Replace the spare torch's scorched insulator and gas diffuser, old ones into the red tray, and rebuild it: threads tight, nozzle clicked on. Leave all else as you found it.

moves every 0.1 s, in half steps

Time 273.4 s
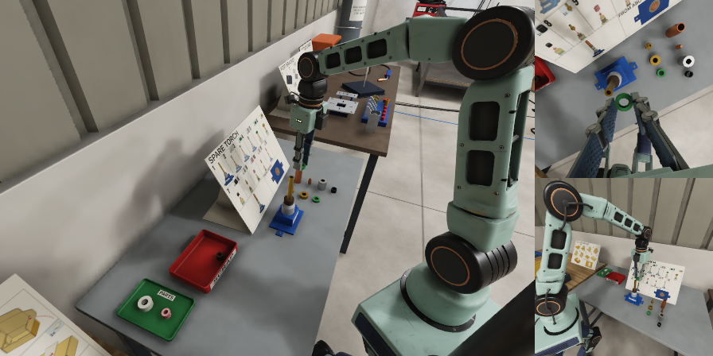C538 R531619420499600500561500579027e581521353

R590512546
R592520548
R590536548
R582552545
R568570537
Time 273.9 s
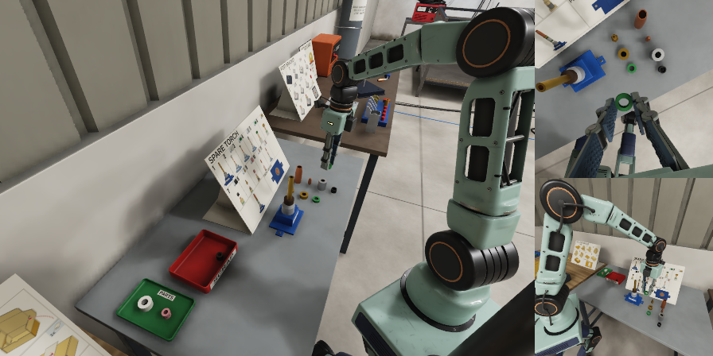C538 R555629432499600499561501579027e587521358

R557584530
R543596522e508522550
R527600515
R514604509
R506606504
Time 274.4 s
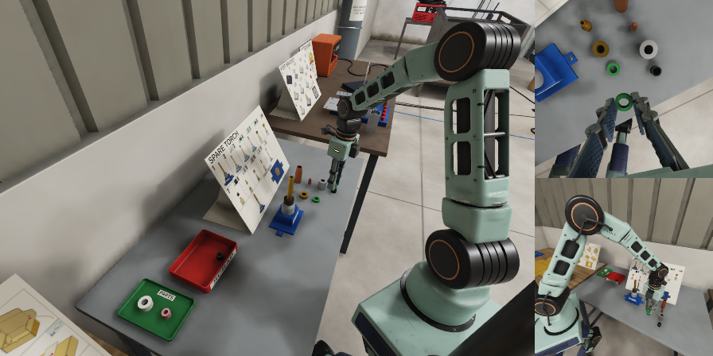C538 R563656437499600499561501579027e587528372

R500600502
R498590500
R500570500
R500544500
R500520498
